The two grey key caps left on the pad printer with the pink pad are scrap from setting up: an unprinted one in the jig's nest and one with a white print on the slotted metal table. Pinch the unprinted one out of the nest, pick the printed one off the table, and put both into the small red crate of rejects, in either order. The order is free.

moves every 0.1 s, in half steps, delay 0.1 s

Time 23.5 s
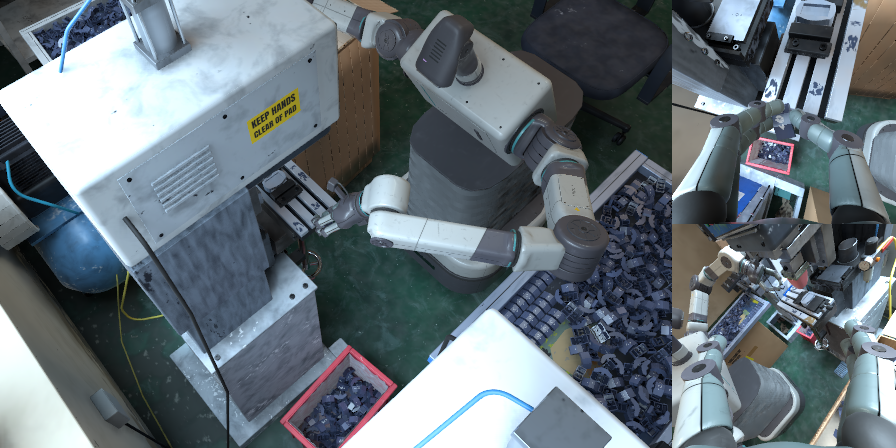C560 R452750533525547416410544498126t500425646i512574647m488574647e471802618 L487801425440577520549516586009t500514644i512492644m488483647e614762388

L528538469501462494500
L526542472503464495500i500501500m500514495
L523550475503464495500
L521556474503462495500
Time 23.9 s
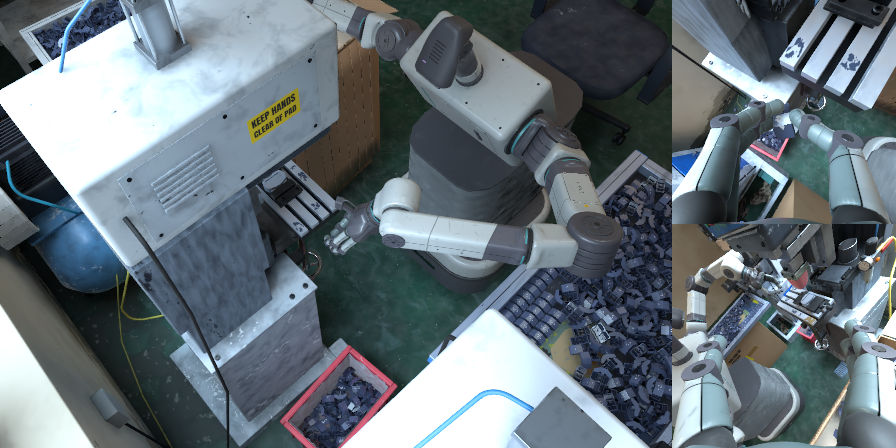C560 R452750533525547415410544498126t500425646i512574647m488574647e471802618 L492809419440580506527513595009t500514644i512492644m488483647e618760389

L519562478502462496500e488510497
L517568483501462498500e484508497
L514576484501462498500
L512582488500462500500
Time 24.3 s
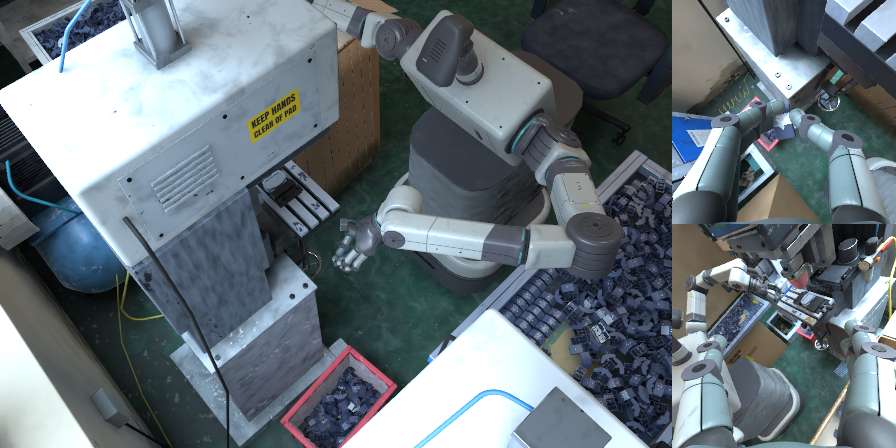C560 R452749533525547416410544498126t500425646i512574647m488574647e471802618 L495823414443581491499511599009t500514644i512493644m488483647e617760389

L509590491500462500500
L508594493499462502500
L507602494499462502500e426514508
L504602495499464502500
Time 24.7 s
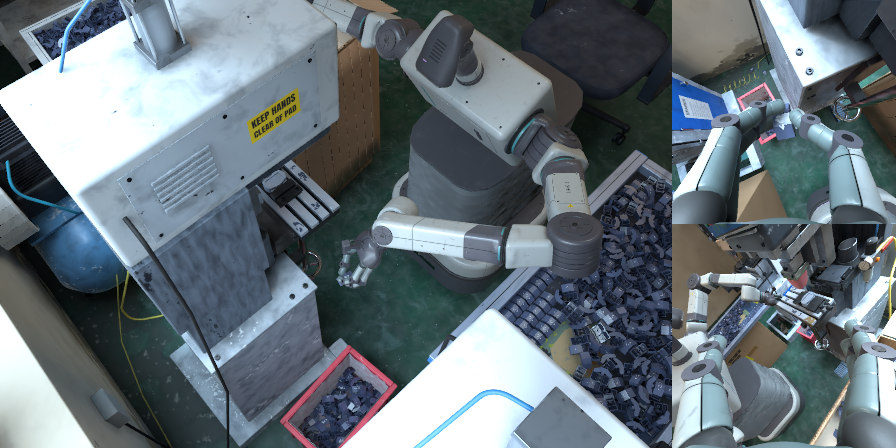C560 R452750533525547416410544498126t500425646i512574647m488574647e471802618 L497844411448581475471511595009t500514644i512493644m488483647e608762389

L504608495497464501500
L505608494497464503500
L505604489497466503500e429560511
L507604490499470502500e434564514
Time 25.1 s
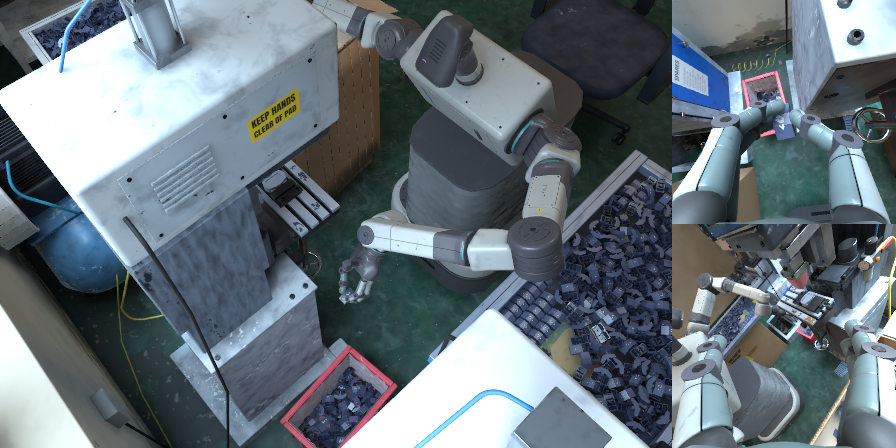C560 R452750533525547416410544498126t500425646i512574647m488574647e471802618 L498868409455580460446512583009t500514644i512493644m488483647e592770391

L510606489498472504500e443572513
L510606487497474503500e451578515
L511604485497478501500e457578517
L513604482499482502500t500493498m500514494e466580517
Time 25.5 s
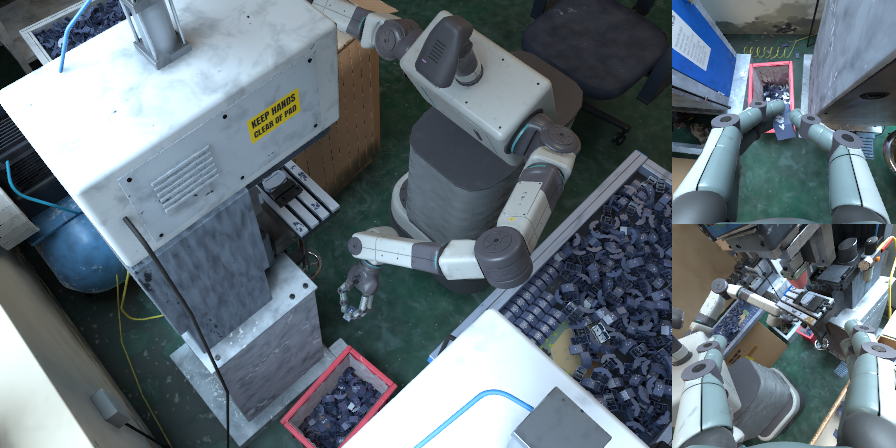C560 R452750533525547416410544498126t500425646i512574647m488574647e471802618 L499892406464579450429512569009t500514644i512493644m488483647e580784394

L516606479498484504500e475582517
L515604476497488503500e480580519
L516600474497492503500e486578520
L520604472498494504500e492578523
